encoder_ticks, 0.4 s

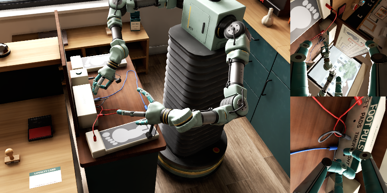R joints 88 24 -117 94 50 -55 136, 651 -70 45, 66 19 -73, 73 -39 56, 33, tips 0 28 103, 19 11 146, -19 11 146. L joints 49 47 -25 73 -87 80 -21, 630 285 231, 44 -85 -28, 86 30 42, 142, tips 0 82 147, 71 -41 147, -71 -41 147. Torso joints 413. Base. Camera 1048 1059 1122, -38 -62 -68, -87 50 3
3045,2317,722,3112,2619,1420,3592,33,0,28,103,19,11,146,-19,11,146,2605,2588,1758,2875,1061,2962,1813,142,0,82,147,71,-41,147,-71,-41,147,413,0,0,2048

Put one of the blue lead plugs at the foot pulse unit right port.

3069,2291,676,3114,2637,1414,3493,33,0,28,103,19,11,146,-19,11,146,2605,2588,1758,2874,1061,2962,1812,142,0,82,147,71,-41,147,-71,-41,147,413,0,0,2048
